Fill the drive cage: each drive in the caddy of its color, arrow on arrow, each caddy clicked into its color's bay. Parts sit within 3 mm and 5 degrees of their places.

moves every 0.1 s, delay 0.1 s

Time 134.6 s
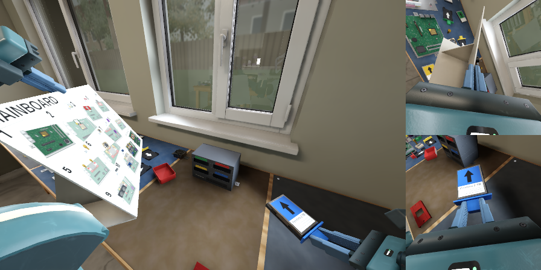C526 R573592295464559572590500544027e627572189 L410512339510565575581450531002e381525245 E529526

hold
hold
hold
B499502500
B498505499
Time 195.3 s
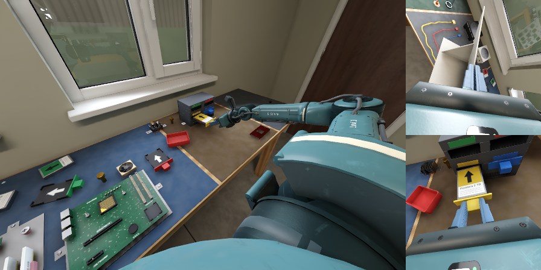C538 R517599403439559554567500575027e597542322 L364507175432565535497450587002e443519117 E458538

R500502500499500499500
R500502500
hold
hold
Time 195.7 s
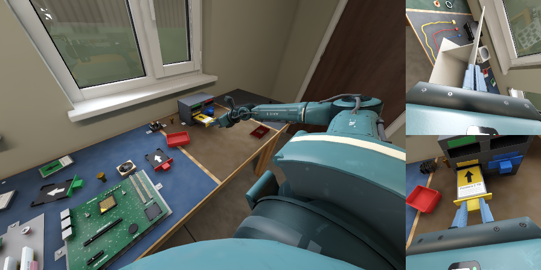C538 R517600404440559554566500575027e597542322 L364507175432565535497450587002e443519118 E458538

R500502499
hold
hold
hold
R501500500
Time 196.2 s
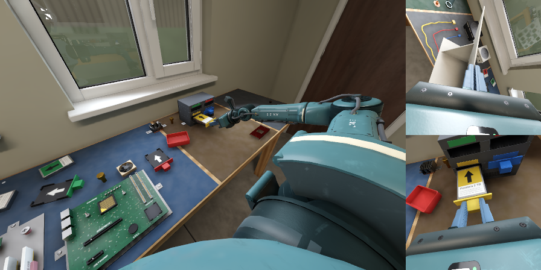C538 R517600404440559554567500575027e597542322 L364507175432565535497450587002e443519118 E458538

R502499502
R503499503499500500500
R503499504
R501500504500501500500
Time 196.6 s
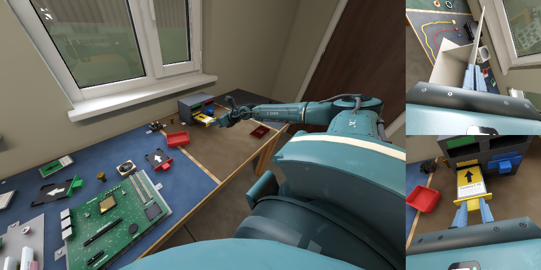C538 R518600404439559553566500575027e597542322 L364507175432565535497450587002e443519118 E458538

R499501504501502500500
R497502504501503501500
R497501504500504501500
R497501503500504500500
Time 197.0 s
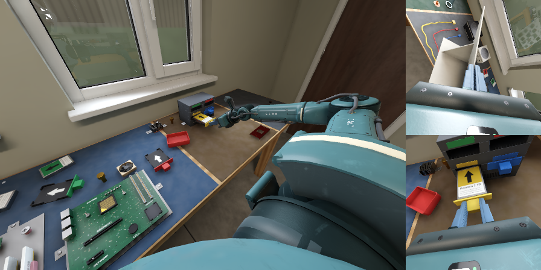C538 R516600405440558555568500574027e596541323 L364507175432565535497450587002e443519118 E458538

R496501503500504500500
R496501503500504500500
R496500502500504500500
R497499502500504500500
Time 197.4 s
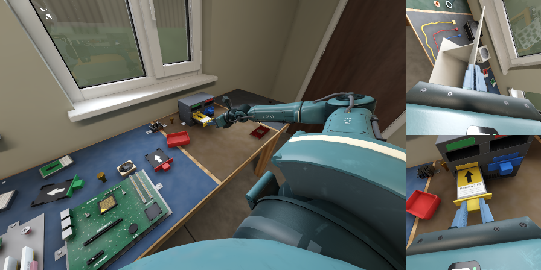C538 R514600405442557558571500570027e595541324 L364507175432565535497450587002e443519118 E458538

hold
R500499502
hold
hold
R495500506
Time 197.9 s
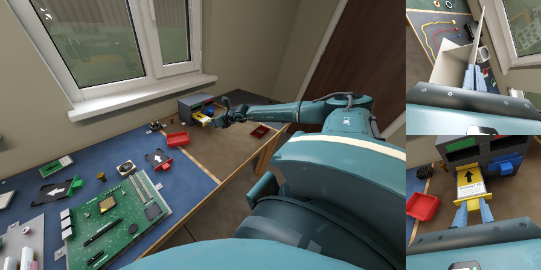C538 R513600405443558559572500569027e595541325 L364507175432565535497450587002e443519118 E458538

R489501512500502500500
R484501517500502500500
R481501520500502500500
R480501522500502500500
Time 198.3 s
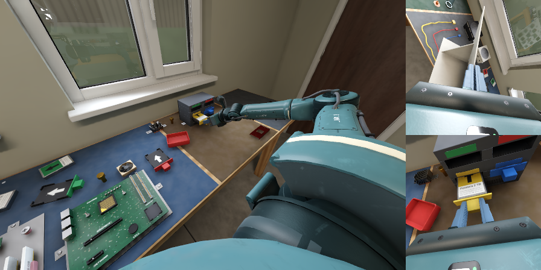C538 R507600412444557560573500568027e587541331 L364507175432565535497450587002e443519118 E458538

R480501522500502500500
R482501520
R484501517500501500500e476496513 Le500500500
R489502513500501501500
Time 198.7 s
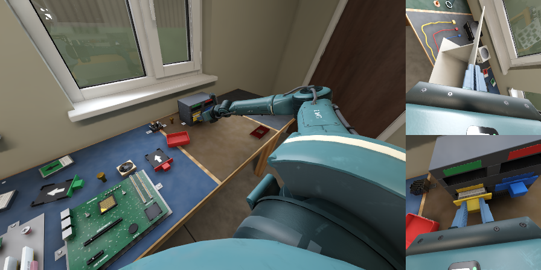C538 R499600420446557561575500566027e576540337 L364507175432565535497450587002e443519118 E458538

R492502509
R495502506
R494502508501500502500
R492502509
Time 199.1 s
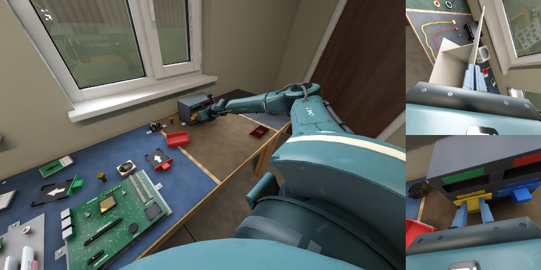C538 R497600422446557561575500566027e573539339 L364507175432565535497450587002e443520118 E458538

R492503511
R491503511
hold
hold
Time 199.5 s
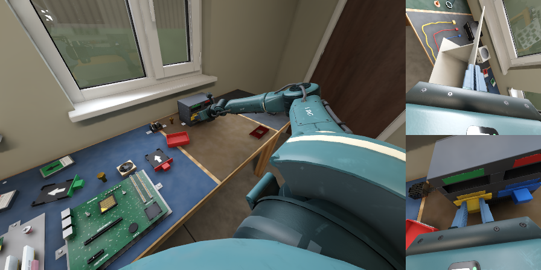C538 R496600423446557561575500566027e573539340 L364507175432565535497450587002e443520118 E458538

R496503507
R498503504501500502513
R498503503
hold
